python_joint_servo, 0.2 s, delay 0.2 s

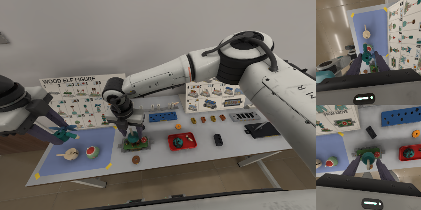R joints 99 -5 -108 87 -80 72 -78, 382 89 866, 0 0 -100, -23 -97 0, 64. L joints 112 75 -104 125 -81 93 -39, 354 323 966, 0 0 -100, 100 4 0, 48. Torso joints 350. Base. Head -5 48. Camera 149 -7 1317, 67 -6 -74, -9 -100 0
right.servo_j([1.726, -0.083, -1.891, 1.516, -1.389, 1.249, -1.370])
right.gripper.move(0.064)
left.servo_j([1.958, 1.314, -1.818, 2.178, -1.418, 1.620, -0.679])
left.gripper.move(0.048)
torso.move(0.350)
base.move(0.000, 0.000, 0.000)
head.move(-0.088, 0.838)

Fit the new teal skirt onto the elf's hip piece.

right.servo_j([1.840, -0.051, -1.773, 1.535, -1.290, 1.368, -1.392])
right.gripper.move(0.060)
left.gripper.move(0.008)
